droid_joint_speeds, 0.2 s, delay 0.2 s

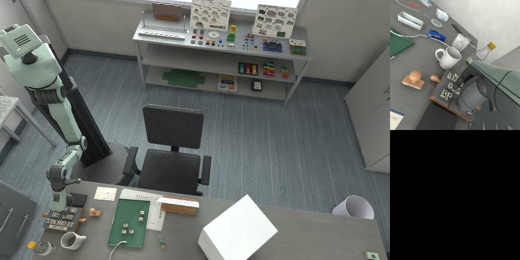R joints 26 5 125 -9 -99 13, 494 -219 98, -5 5 -100, 72 -69 -7, 14, tips 20 33 149, 20 79 150, 8 52 89, -13 49 79. Torso joints 578. Base. Camera 1165 103 1500, -43 35 -84, 57 82 5

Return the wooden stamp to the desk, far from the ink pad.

[0.21, 0.01, -0.20, 0.15, 0.34, -0.16, 0.88, 0.000, 0.000, 0.000, 0.000, 0.000, 0.000, 0.000, 0.000, 0.000, 0.000, 0.000, 0.000, 0.000, 0.000, 0.000, 0.00]
